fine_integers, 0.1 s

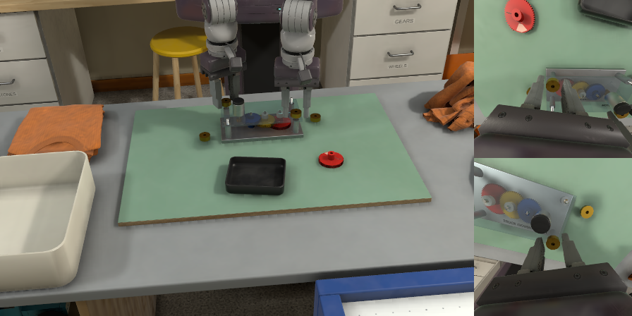R 366 -79 840, -1 0 -100, 54 -84 0, 35. L 422 83 840, -1 0 -100, -7 -100 0, 35. Base. Camera 1485 22 1493, -80 -6 -59, -4 100 -5
36606,-7909,83998,-30119,-8923,86,3512,42244,8336,84006,31369,-1041,-81,3481,0,0,0

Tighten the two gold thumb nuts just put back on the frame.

36608,-7890,84016,-30108,-8935,91,3980,42226,8348,83996,31376,-1025,-107,3984,-12,12,0
